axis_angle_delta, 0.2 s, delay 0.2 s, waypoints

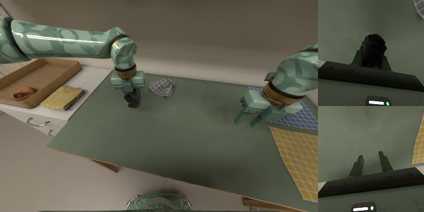R 387 -302 934, 0 0 -100, -21 -98 0, 42. L 515 109 920, -1 -1 -100, 6 -100 1, 35. Base. Head 0 50. Camera 193 0 1253, 64 0 -77, 0 -100 0

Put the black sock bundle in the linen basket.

right position: 0.0 0.0 0.0; rotation: 0.01 0.12 -0.99 0.7
left position: 0.0 -0.1 0.0; gripper: 3.5
base: 0.1 0.6 0.0
